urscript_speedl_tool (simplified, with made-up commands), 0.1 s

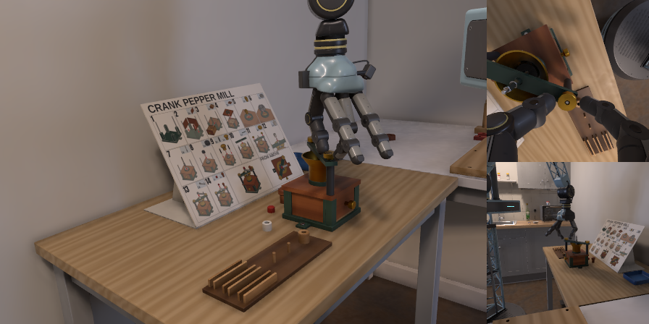R 160 213 812, 1 100 0, 38 0 -93, 32, tips 0 -29 176, 30 124 157, 0 26 178, -30 125 157. Base. Camera 1212, -2 28 96, 100 6 0

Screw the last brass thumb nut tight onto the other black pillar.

speedl(in_tool([0.000, 0.000, 0.000, 0.00, 0.02, -0.17]), a=5)
rq_move(202)
set_thumb([0.000, 0.000, 0.000])
set_index([0.000, 0.000, 0.000])
set_middle([0.000, 0.000, 0.000])
set_ring([0.000, 0.000, 0.000])
set_base([0.000, 0.000, 0.00])
